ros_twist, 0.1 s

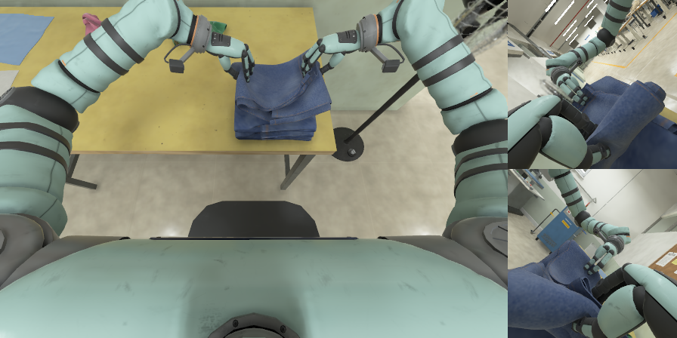R 502 -143 991, 0 43 -90, 0 90 43, 13, tips 13 22 104, 18 48 106, 6 48 107. L 491 22 987, 0 -34 -94, 0 94 -34, 4, tips 14 -27 104, 19 -43 106, 3 -43 106. Base. Head 0 63. Camera 126 0 1326, 32 0 -95, 0 -100 0

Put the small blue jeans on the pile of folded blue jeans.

right_twist: {linear: {x: -0.020, y: 0.001, z: -0.033}, angular: {x: 0.00, y: 0.00, z: 0.00}}
right_gripper: {position: 0.000}
right_thumb: {thumb_x: 0.000, thumb_y: 0.000, thumb_z: 0.000}
right_index: {index_x: 0.000, index_y: 0.000, index_z: 0.000}
right_middle: {middle_x: 0.000, middle_y: 0.000, middle_z: 0.000}
left_twist: {linear: {x: -0.020, y: 0.002, z: -0.050}, angular: {x: 0.00, y: 0.00, z: 0.00}}
left_gripper: {position: 0.000}
left_thumb: {thumb_x: 0.000, thumb_y: 0.000, thumb_z: 0.000}
left_index: {index_x: 0.000, index_y: 0.000, index_z: 0.000}
left_middle: {middle_x: 0.000, middle_y: 0.000, middle_z: 0.000}
cmd_vel: {linear: {x: 0.000, y: 0.000}, angular: {z: 0.00}}
head: {pan: 0.00, tilt: 0.00}
